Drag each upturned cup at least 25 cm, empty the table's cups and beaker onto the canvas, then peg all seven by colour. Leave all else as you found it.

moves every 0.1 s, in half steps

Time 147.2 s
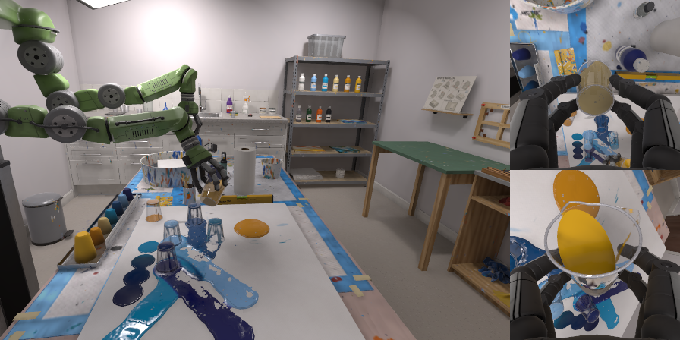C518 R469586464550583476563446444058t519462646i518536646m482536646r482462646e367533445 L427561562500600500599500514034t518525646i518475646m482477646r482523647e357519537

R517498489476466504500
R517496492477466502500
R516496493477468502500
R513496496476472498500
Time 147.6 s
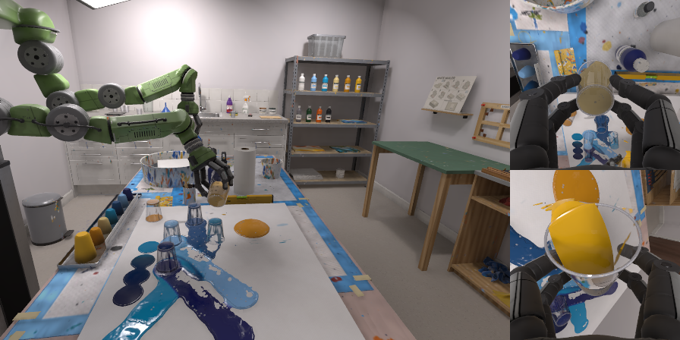C518 R474586462555580474574440470058t519462646i518536646m482536646r482462646e369532445 L427561562500600500599500514034t518525646i518475646m482477646r482523647e357519537

R511496500475474494500
R508496503472476491500
R508496506469478488500
R505496509469480485500
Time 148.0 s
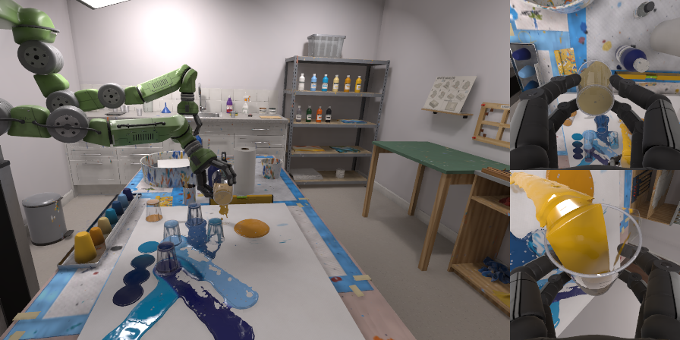C518 R476586463565570469572431496058t519462646i518536646m482536646r482462646e368533446 L427561562500600500599500514034t518525646i518475646m482477646r482523647e357519537

R504496510469480485500
R505494509469480482500
R504494510469480482500
R501494510469480482500
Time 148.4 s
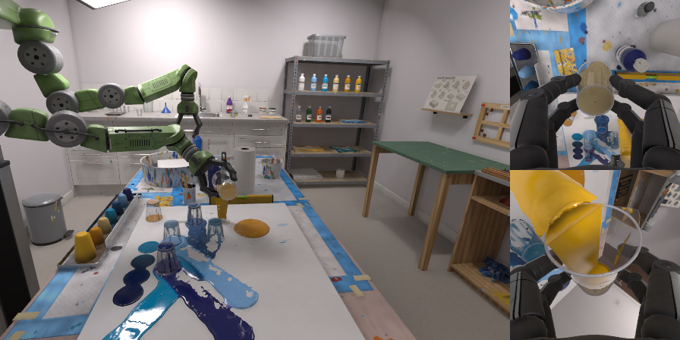C518 R478584466577554465562425522058t519462646i518536646m482536646r482462646e365537448 L427561562500600500599500514034t518525646i518475646m482477646r482523647e357519537

R500490514469482482500
R497492514469482482500
R497488514471482481500
R495488513468480481500
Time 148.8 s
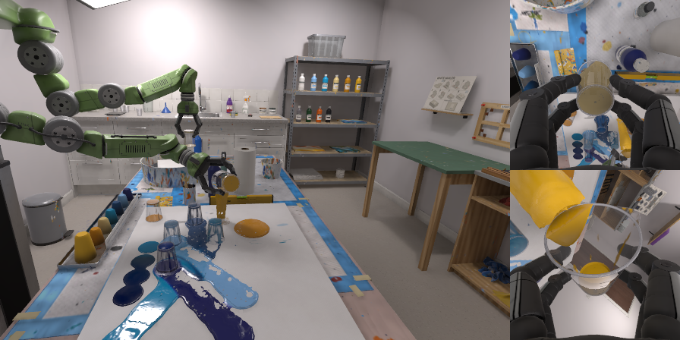C518 R479582469587536466548425546058t519462646i518536646m482536646r482462646e361541449 L427561562500600500599500514034t518525646i518475646m482477646r482523647e357519537

R493486510467482479500
R487486504467484479500 L497498494
R479484498467486479500 L493502484
R473482492464486479500 L487506469
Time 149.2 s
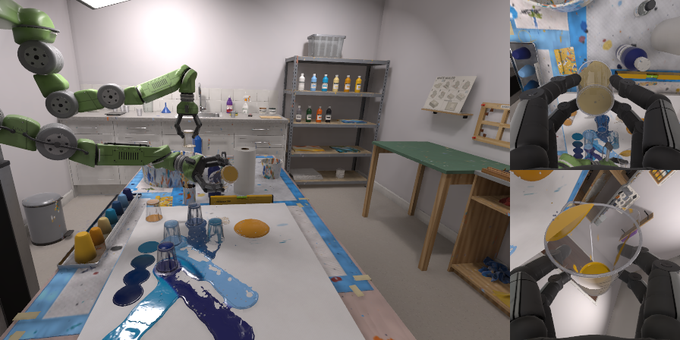C518 R476578470594515470532434568058t519462646i518536646m482536646r482462646e357547447 L426561560500600500599500514034t518525646i518475646m482477646r482523647e356519536

R468480484461488476500 L474516441
R465478478460490475500 L467522416e463522461
R460478472458490474500 L461528401e454524455
R457476469457492475500 L461528396t500492498i500511498m500509498r499490497
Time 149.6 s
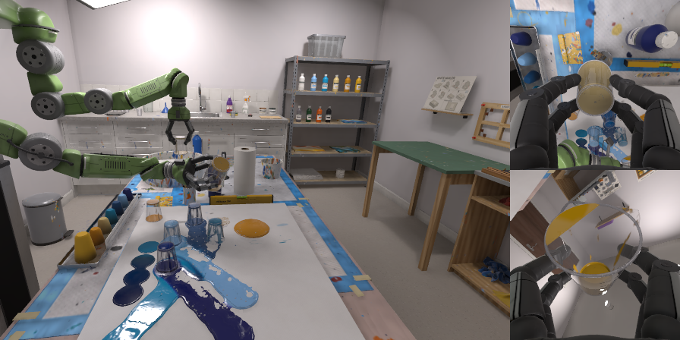C518 R469573467597491477516453587058t519462646i518536646m482536646r482462646e349553441 L420566543500600500599500514034t518525646i518475646m482477646r482523647e348524529

R456480465457492475500 L459534393i500510498r499491497
R457476466458492474500 L459532393t500491497i500511497m500510497r499490496
R457478466458492474500 L460532394t500491497i500513496m500512496r499489496
R457476466458494474500 L460532394t500490497i500514496m500513496r499488496
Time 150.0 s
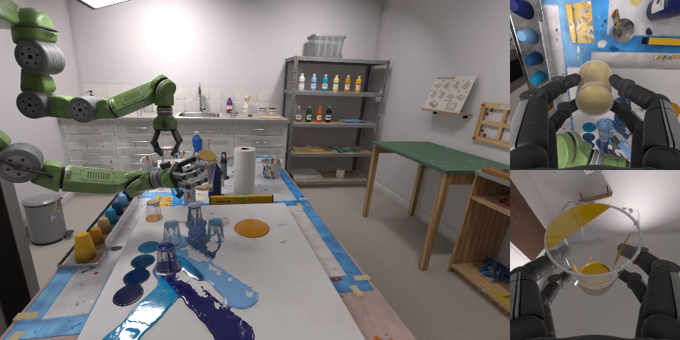C518 R460568460594469489505479598058t519462646i518536646m482536646r482462646e340559433 L412573521500600500599500514034t519525646i518475647m482477646r482522646e339531520

R458478468457494475500 L460532394
R461480471461494476500 L459532396t500492497i500512496m500511497r500490497
R469482477471494481500 L459532396t500491497i500514496m500512496r500489497
R478488485482496487500 L460532397
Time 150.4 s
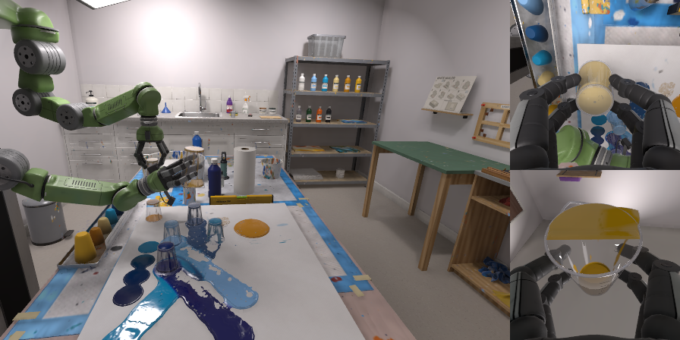C518 R453564455589455502499503600058t519462646i518536646m482536646r482462646e332562427 L404580500500600501599500514034t519525646i518475646m482477646r482522646e332538514

R489492494490498493500 L463530400t500492498i500512497m500510497r500491498
L465528409t500491497i500513496m500511497r500489497
R500498500 L473520431m500512497r500488497
L481512457
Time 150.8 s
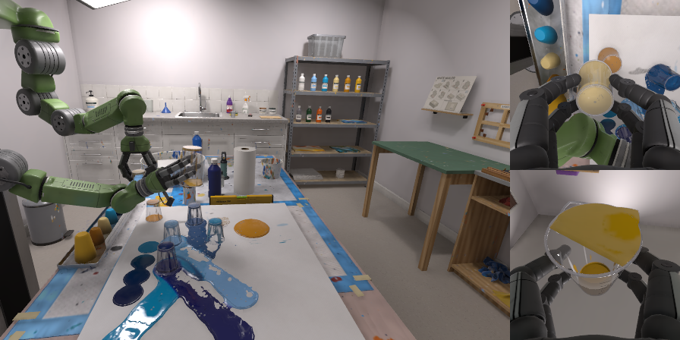C518 R453564455588453504499506600058t519462646i518536646m482536646r482462646e331562426 L398585483500600500599500514034t519525646i518475646m482477646r482522646e329543510

L491504481t499494498i500509497m500508498r500493498
L496500496i500509498
hold
Lr500492498
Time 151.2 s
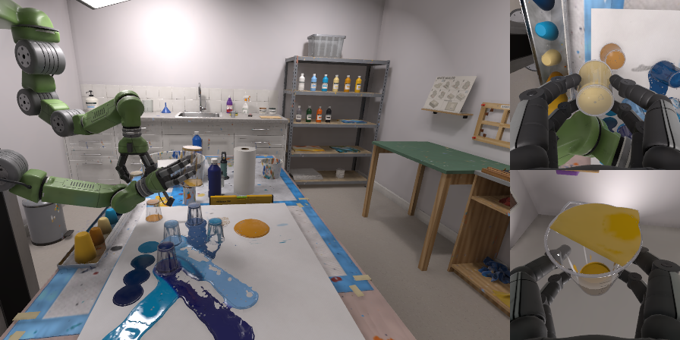C518 R453564455588453504499506600058t519462646i518536646m482536646r482462646e332562426 L397585481500600500599500514034t518525646i518475646m482477646r482523646e329543509

L497500500
hold
hold
hold
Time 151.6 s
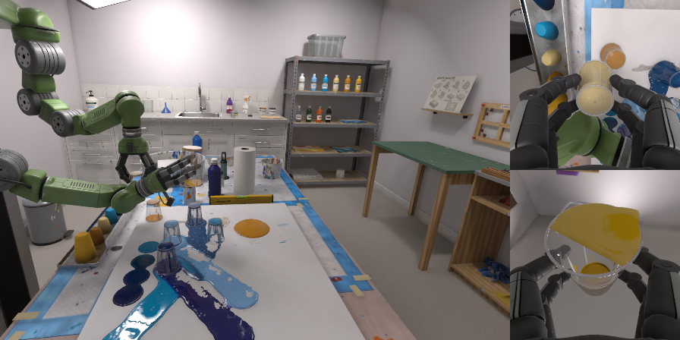C518 R453564455588453504499506600058t519462646i518536646m482536646r482462646e332562426 L397585481500600500599500514034t518525646i518475646m482477646r482523646e329543509

hold
L497500500
L487506498
L473516498
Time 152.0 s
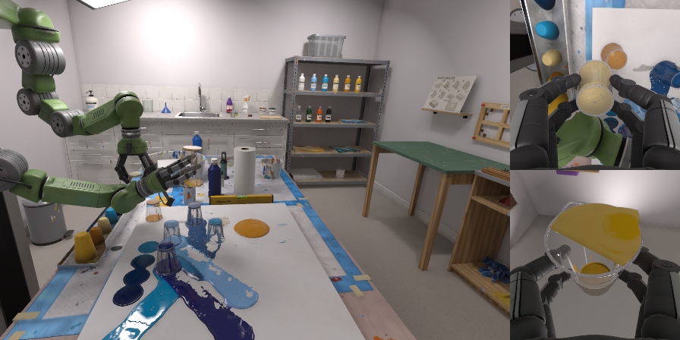C518 R453564455588453504499506600058t519462646i518536646m482536646r482462646e332562426 L396586481500600500599500514034t518525646i518475646m482477646r482523646e328544510

L448532495
L427546493
L414556491501500499500
L408560491
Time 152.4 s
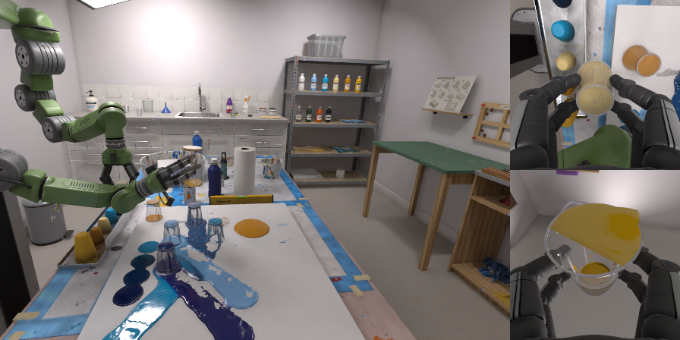C518 R453564455588453504499506600058t519462646i518536646m482536646r482462646e332562426 L381596479501600501599499514034t518525646i518475646m482477646r482523646e316550513

L410560489
L415560490
L432562493
L453562495
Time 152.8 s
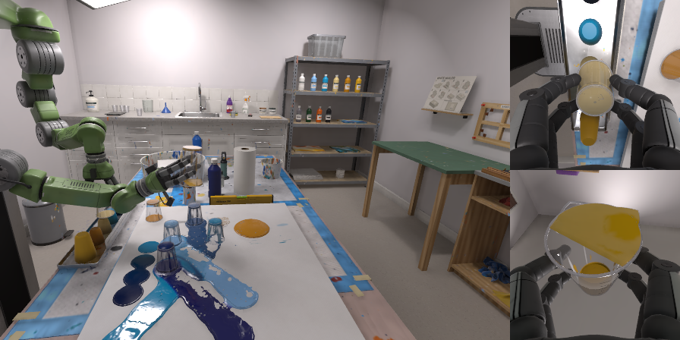C518 R453564455588453504499506600058t519462646i518536646m482536646r482462646e332562426 L366609478501600501599499514034t518525646i518475646m482477646r482523646e304556520

L476562498
L490560498
L497554500
L499542499
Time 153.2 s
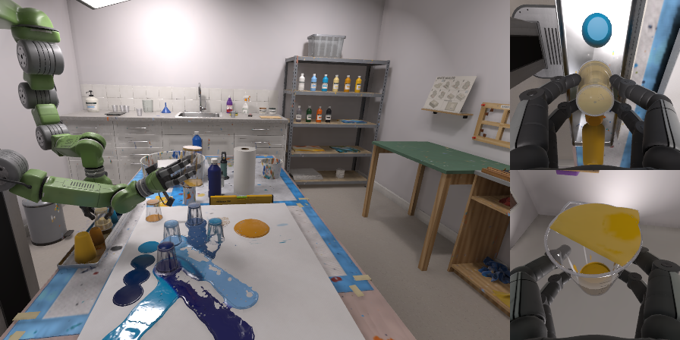C518 R453564455588453504499506600058t519462646i518536646m482536646r482462646e332562426 L364621477500600501599500513035t518525646i518475646m482477646r482523646e301560522

L497528500
L499516501
L499506501
hold
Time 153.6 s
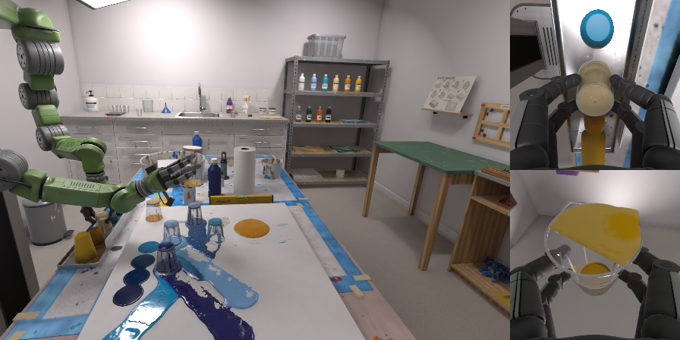C518 R453564455588453504499506600058t519462646i518536646m482536646r482462646e332562426 L364624477500600500599500513035t518525646i518475646m482477646r482523646e301561522

hold
Lt500495499i500507498m500506498r500494498
Lt500498500i500503500m500502500r500498500
Lt500501500i500499500m500499500r500501500
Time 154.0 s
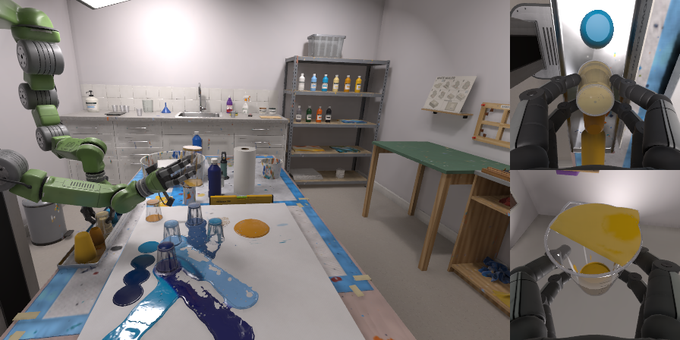C518 R453564455588453504499506600058t519462646i518536646m482536646r482462646e332562426 L364624477500600500599500514036t519526646i518474647m482476647r482524647e301561522

L497496500t500501500i500499500m500499500r500501500
Re500502500 L497482500t500502500i500498500m500498500r500502500e500488500
L500464500t500502500i500498500m500498500r500502500
L511438500t500506500i500494500m500492500r500507500
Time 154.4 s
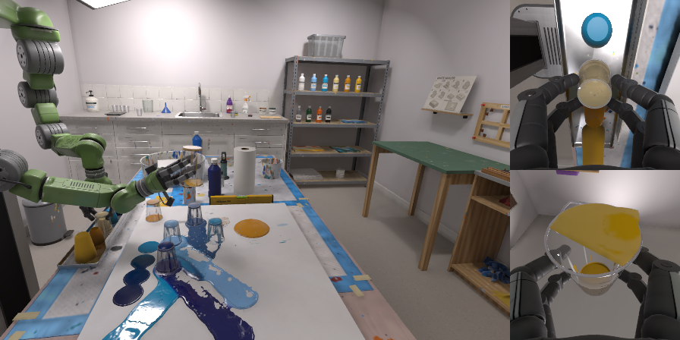C518 R453564455588453504499506600058t519462646i518536646m482536646r482462646e332563426 L364619477500600500599500514041t519529646i518472647m482474647r482526647e301559522

L524420505t500511500i500489500m500487500r500513500
L549412511500502500500t500515500i500485500m500484500r500517500
L570412516499504501500t500512500i500487500m500486500r500515500
L583412517
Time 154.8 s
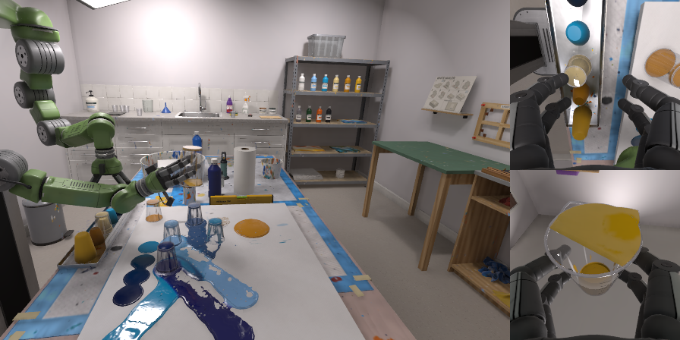C518 R453564455588453504499506600058t519462646i518536646m482536646r482462646e332563426 L376602480500600499599500512071t519544647i518457647m482457647r482543647e308554518

L584412516499502501500
L584412516500502500500
L584412519500504500500
L583412520
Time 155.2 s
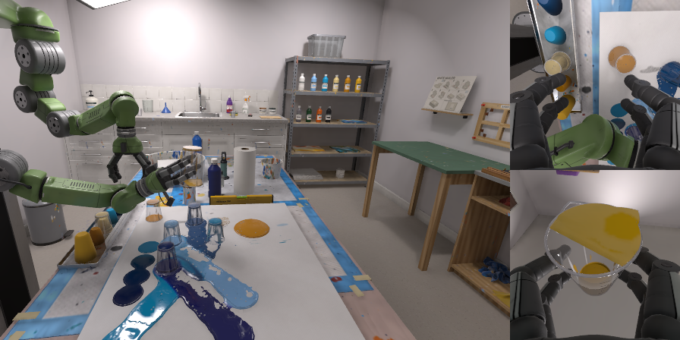C518 R453564455588453504499506600058t519462646i518536646m482536646r482462646e331563426 L394584484499600498599501510074t519545646i518455647m482455647r482546647e323545512

L582414519499502499500
L584414516499502499500
L583414515499504499500
L585416508499504499500
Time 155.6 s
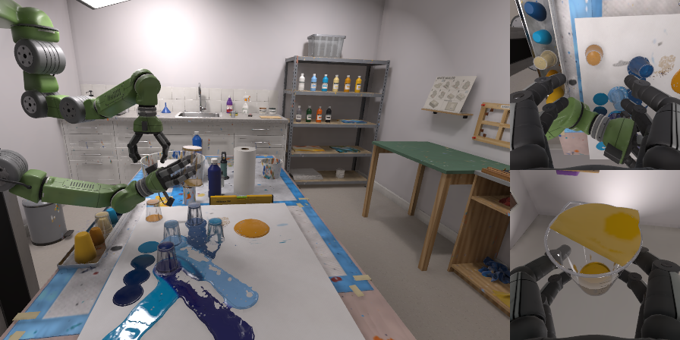C518 R453564455588453504499506600058t519462646i518536646m482536646r482462646e331563426 L411566487499600497600501508074t519545646i518455647m482455647r482546647e340531509

L585422499497504500500
Re501502501 L588428488e588418482
L590432475497504500500
L590438461497504500500
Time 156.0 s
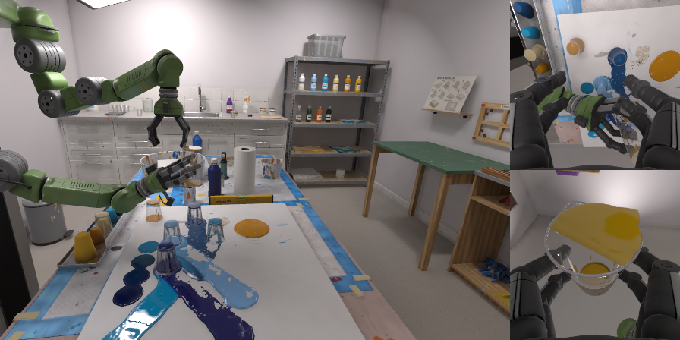C518 R453564455588453504499506600058t519462646i518536646m482536646r482462646e331563426 L430552484497600496600503505074t519545646i518455647m482455647r482546647e358514505

L590444453497506500500
L589448448
R497498503 L580452448497504497500
R495498513 L560462459497504497500
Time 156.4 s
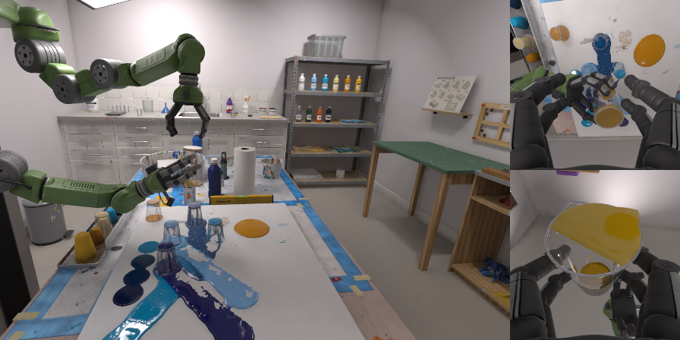C518 R453564455588453504499506600058t519462646i518536646m482536646r482462646e331563426 L448541474496600495600504502074t519545646i518455647m482455647r482546647e376499499

R494498528 L537474473
R489498552 L516490488497500497500
R487498568 L503498497497500497500
R490500562
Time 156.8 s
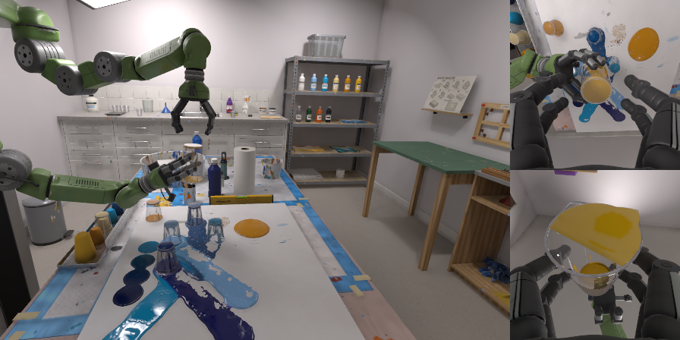C518 R451564466588453504499506600058t519462646i518536646m482536646r482462646e333563428 L452539471497600494600503501074t519545646i518455647m482455647r482546647e381493496

R492498544
R495498521
L496500498
hold
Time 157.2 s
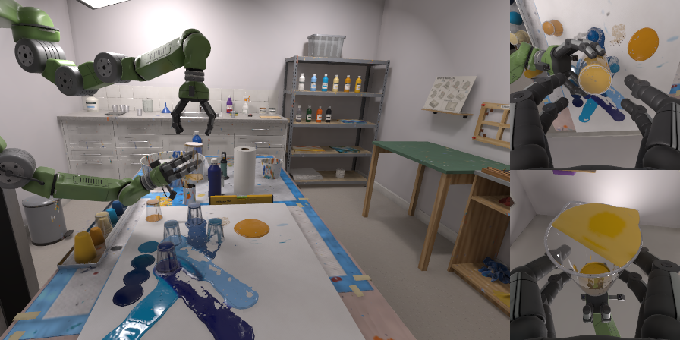C518 R451564470588453504499506600058t519462646i518536646m482536646r482462646e335562430 L452539471497600494600503501074t519545646i518455647m482455647r482546647e381494497

R497498500
Re497516497 L496500501t500497500i500502500m500502500r500498500
L496506501t500495500i500505500m500505500r500496500
L496516501r500495500
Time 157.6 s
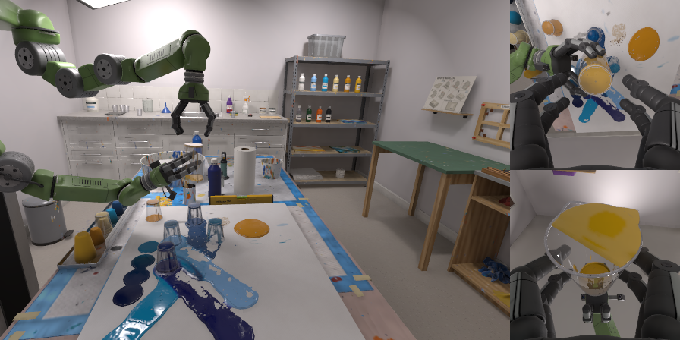C518 R451564470588453504499506600058t519462646i518536646m482536646r482462646e334565430 L452540471497600494600503501068t519542646i518457647m482457647r482543647e381495496

L497530497t500499500i500501500m500501500r500499500
L496548496t500495499i500507499m500507499r500493499
L494554494t500499500i500501500m500501500r500498500
L494554494t500497500i500505500m500505500r500495500
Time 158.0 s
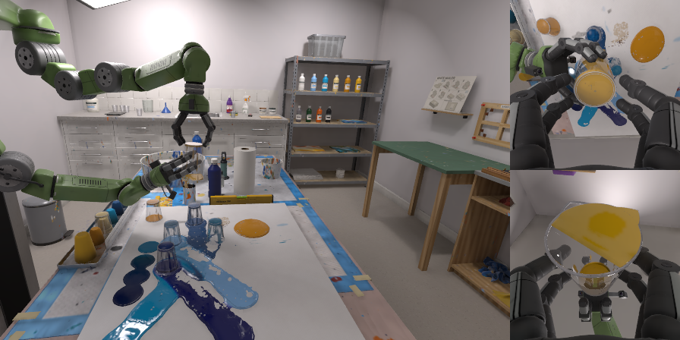C518 R451564470588453504499506600058t519462646i518536646m482536646r482462646e334564430 L452550470497600494600503501061t519539646i518461647m482461647r482539647e381501496

L494540497t500502500i500498500m500498500r500501500
L496524498
L497510500500500500500t500502500m500498500
hold
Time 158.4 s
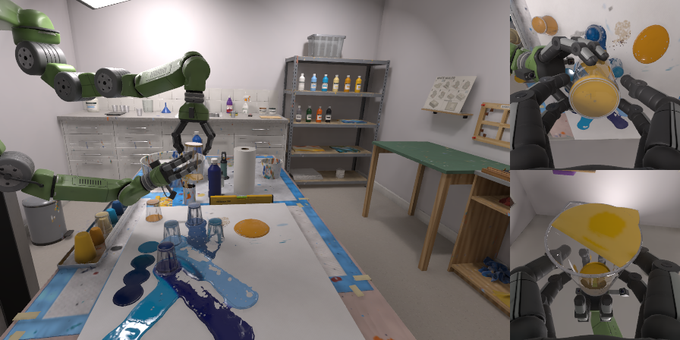C518 R451564470588453504499506600058t519462646i518536646m482536646r482462646e334564430 L452555469496600494600504501064t519540646i518460646m482460647r482540646e381506496

hold
hold
hold
hold
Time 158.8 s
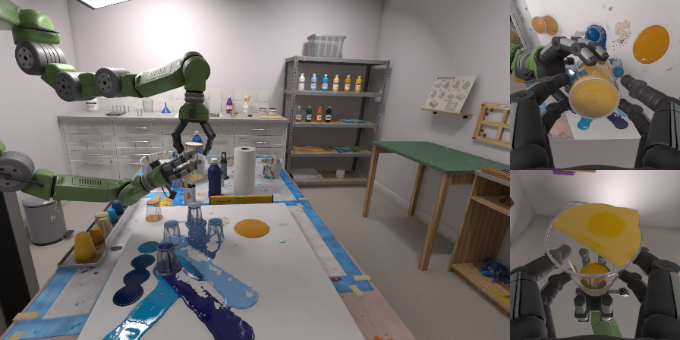C518 R451564470588453504499506600058t519462646i518536646m482536646r482462646e334564430 L452555469496600494600504501064t519540646i518460646m482460647r482540646e381506496

L494498503
hold
L496498504
hold
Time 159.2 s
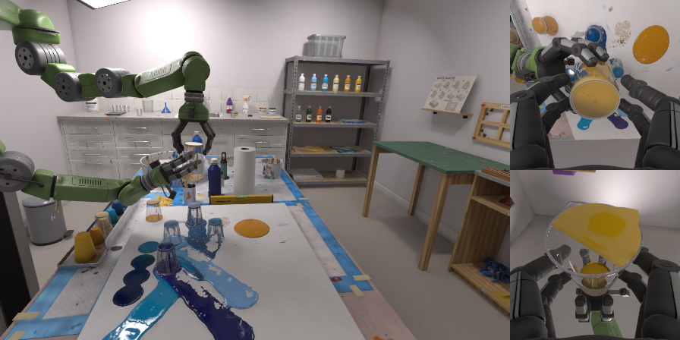C518 R451564470588453504499506600058t519462646i518536646m482536646r482462646e334564430 L451555470497600494600503501064t519540646i518460646m482460647r482540646e380506496

hold
hold
hold
hold
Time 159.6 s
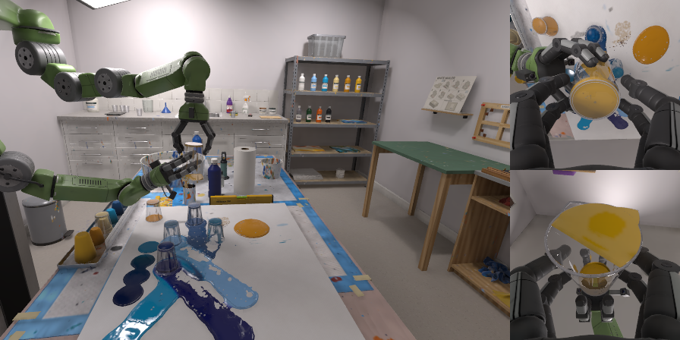C518 R451564470588453504499506600058t519462646i518536646m482536646r482462646e334564430 L451555470497600494600504501064t519540646i518460646m482460647r482540646e380506496

hold
Lt500498500i500502500m500502500r500498500
Lt500495500i500505500m500505500r500495500
hold
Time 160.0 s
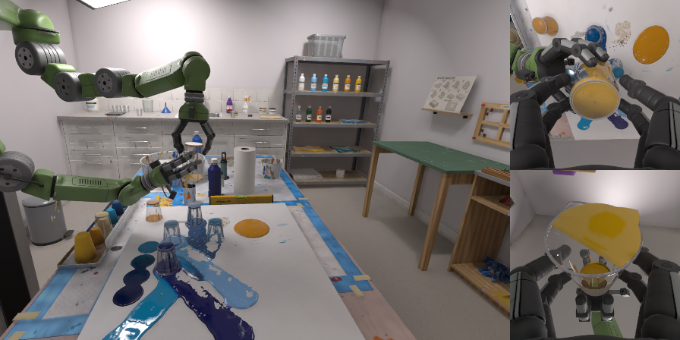C518 R451564470588453504499506600058t519462646i518536646m482536646r482462646e334564430 L451555470497600494600504501058t519537646i518463646m482463647r482537646e380506496

Lt500495500i500505500m500505500r500495500
Lt500495500i500505500m500505500r500495500
Li500505500m500505500r500495500
Lt500499500i500499500m500505500r500495500
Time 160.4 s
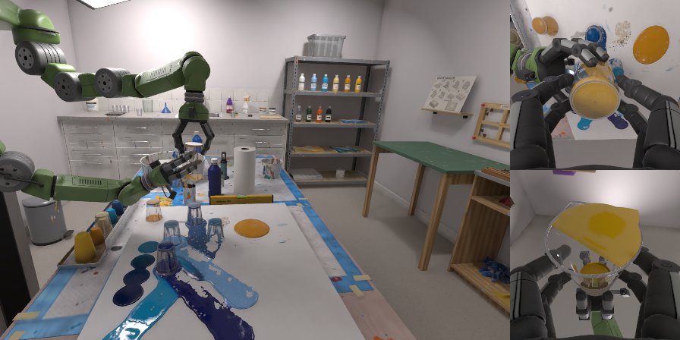C518 R451564470588453504499506600058t519462646i518536646m482536646r482462646e334564430 L451555470496600494600504501052t519533646i518466647m482467647r482533647e380506496

Lt500498500i500503500m500503500r500497500
Lt500494499i500509498m500508498r500492498
Lt500491498i500515497m500513497r500487497
Lt500491498i500515497m500514497r500486497
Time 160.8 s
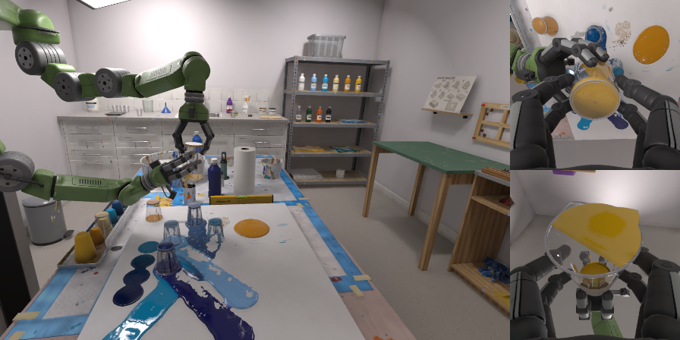C518 R451564470588453504499506600058t519462646i518536646m482536646r482463646e334564430 L451555470496600494600504501049t519532646i518467646m482468646r482531646e380506496

Lr500487497
hold
hold
hold
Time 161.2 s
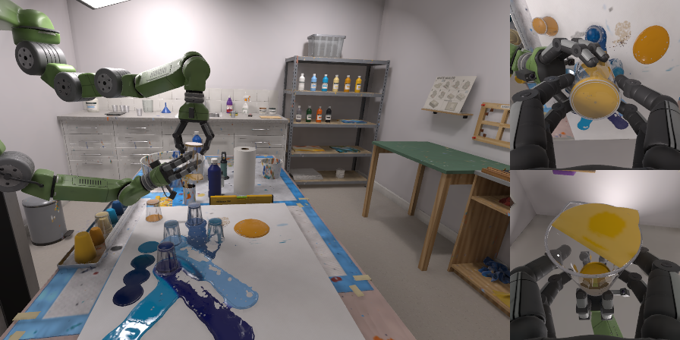C518 R451564470588453504499506600058t519462646i518536646m482536646r482463646e334564430 L451555470496600494600504501049t519532646i518467646m482469646r482531646e380506496

hold
hold
hold
hold
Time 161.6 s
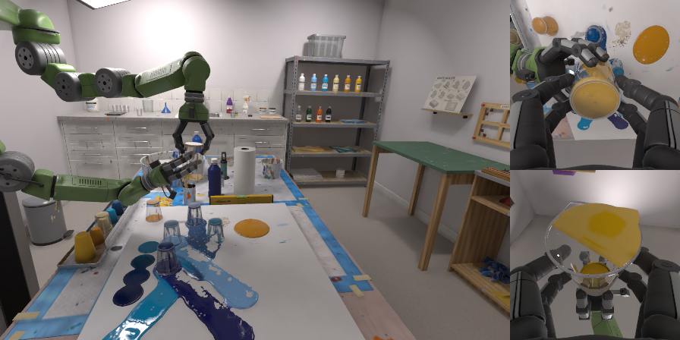C518 R451564470588453504499506600058t519462646i518536646m482536646r482463646e334564430 L451555470496600494600504501049t519532646i518467646m482469646r482531646e380506496

hold
hold
Rm500485498r500515498
Rt500505499i500493499m500493499r500507499
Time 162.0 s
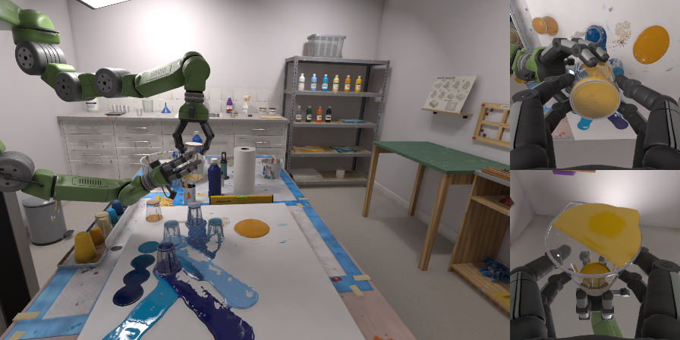C518 R451564470588453504499506600058t519462646i518536646m482536646r482463646e334564430 L451555470496600494600504501049t519532646i518467646m482469646r482531646e380506496

Rt500499500i500500501m500500501r500500501
Ri500501500m500501500r500499500
R496498501t500499500i500501500m500501500r500499500
R489500500t500498500i500502500m500502500r500498500
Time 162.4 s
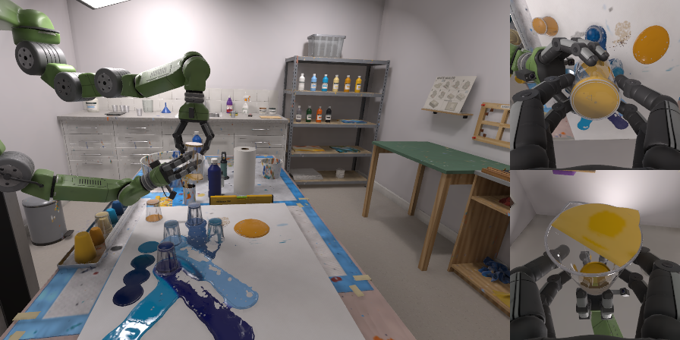C518 R450564470588453504499506600062t519460646i518539647m482539647r482460647e334564430 L451555470496600494600504501049t519532646i518467646m482469646r482531646e380506496

R477502499500500503500t500497500i500503500m500503500r500497500
R459504500501500510500t500491500i500510500m500510500r500491500
R443508499501498513500t500488500i500515499m500512500r500489500
R431510497502498514500t500492500i500511499
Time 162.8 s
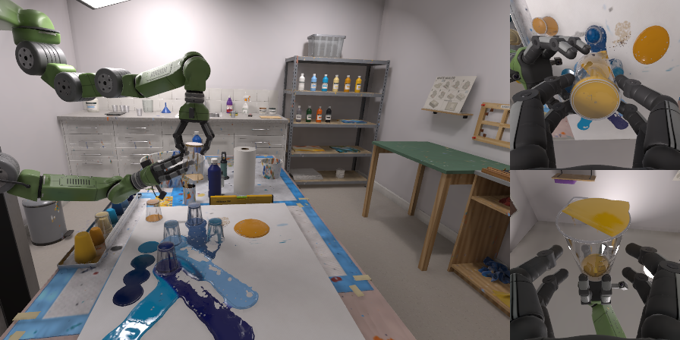C518 R442566469591460504498505600085t519449646i518550647m482548647r482451647e327564426 L451555470496600494600504501049t519532646i518467646m482469646r482531646e380506496

R432510493505500514500i500505500
R445506478512504516500i500499500
R463502458519506517500i500499500
R485496435529512519500i500499500
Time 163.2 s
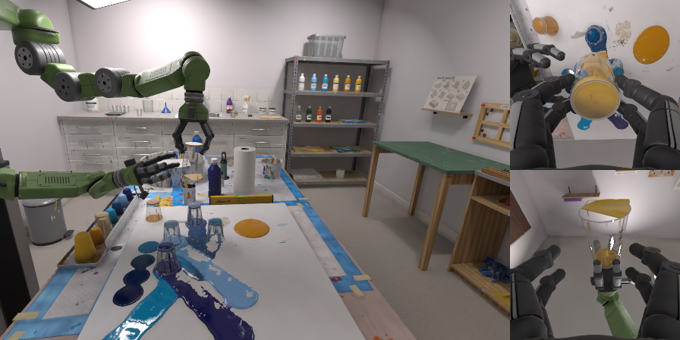C518 R432568463596472498500495600087t519448646i518552646m482551647r482449647e316562418 L451555470496600494600504501049t519532646i518467646m482469646r482531646e381506496

R501490417541516519500
R509488411546520517500
R512488414552522514500
R516488421556524510500
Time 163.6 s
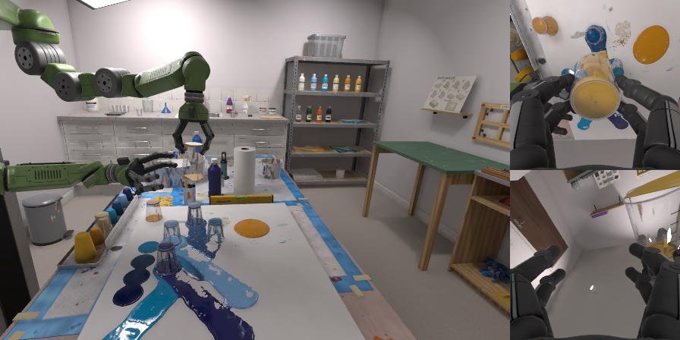C518 R435566444597487478516462591087t519448646i518552646m482551647r482449647e311559415 L451555470496600494600504501049t519532646i518467646m482469646r482531646e381506496

R519488430561526506500
R521488438564530503500
R524486444566532500500
R525486445568532499500
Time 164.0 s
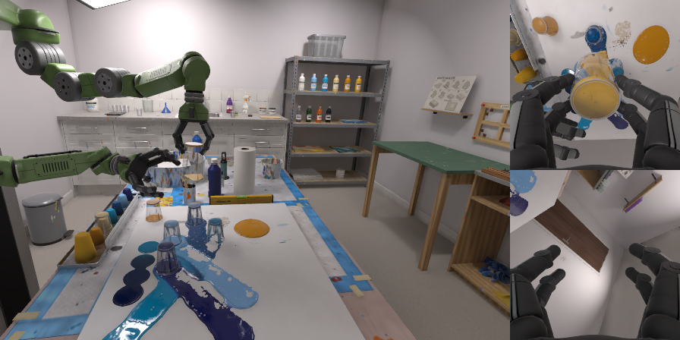C518 R440564430590504456532427560087t519448646i518552646m482551647r482449647e315557418 L451555470497600494600504501049t519532646i518467646m482469646r482531646e381506496

R525486445569532497500
R522486445569532497500
R521486444568532499500
R523484443568532499500
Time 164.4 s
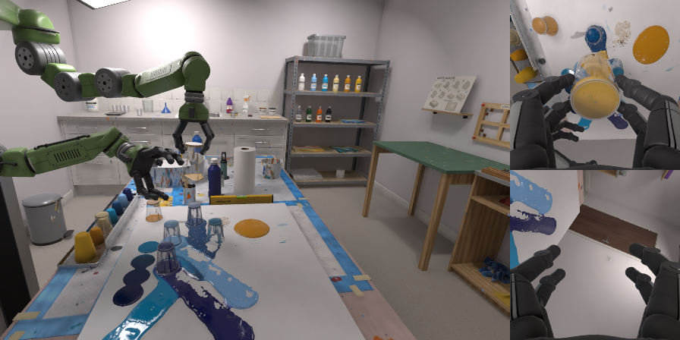C518 R445563418579528445539409510087t519448646i518552646m482551647r482449647e323555423 L451555470497600494600504501049t519532646i518467646m482469646r482531646e381506496

R524484444567534497500
R522486445567536497500
R520488448562536496500
R514492454557540496500
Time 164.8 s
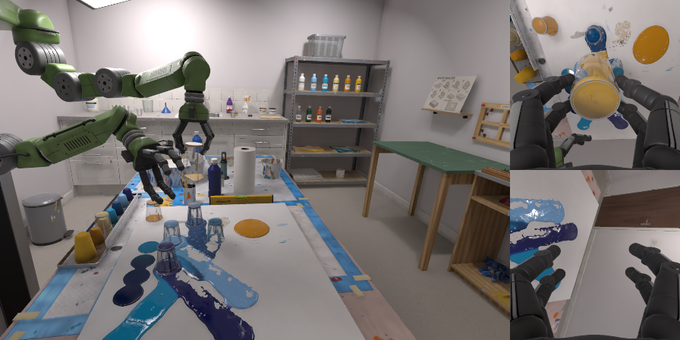C518 R449561407566552445532415458087t519448646i518552646m482551647r482449647e334551425 L452555470497600494600504501049t519532646i518467646m482469646r482531646e380506496

R508494459551546496500 L496498501
R504496466544552494500
R499500473540556492500
R498502477537560492500
